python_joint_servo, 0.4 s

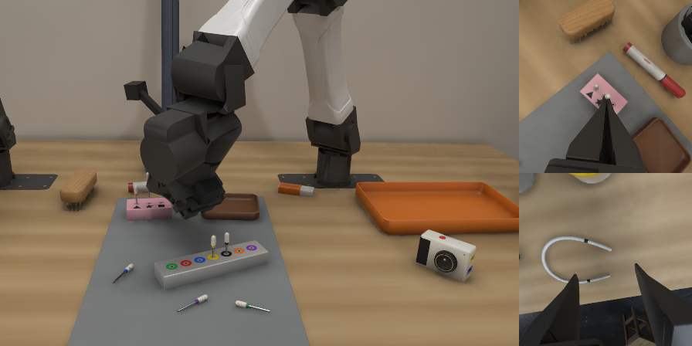R joints 1 25 72 83 91 3, 399 -298 127, 0 -2 -100, 4 100 -3, 75. L joints 42 24 105 58 54 79, 210 -18 57, -46 -36 -81, -63 78 1, 1. Camera 908 45 344, -93 13 -36, 12 99 5
right.servo_j([0.013, 0.443, 1.258, 1.446, 1.596, 0.055])
right.gripper.move(0.075)
left.servo_j([0.739, 0.413, 1.828, 1.020, 0.950, 1.387])
left.gripper.move(0.001)

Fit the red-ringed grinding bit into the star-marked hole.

left.servo_j([0.742, 0.423, 1.844, 0.991, 0.948, 1.392])
left.gripper.move(0.000)
